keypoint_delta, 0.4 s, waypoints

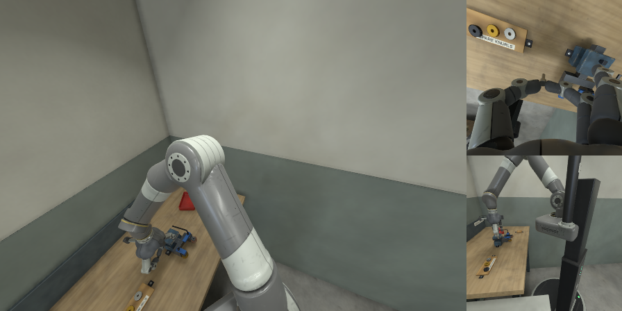R -339 773 325, 0 100 0, 10 0 99, 6, tips 0 -18 158, 30 97 176, 0 11 161, -30 95 176. Base. Camera 937, 0 56 83, 100 0 0

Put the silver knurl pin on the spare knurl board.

R418555411499499506498499494t500508494i500500500m500485491r500500500 B500500500
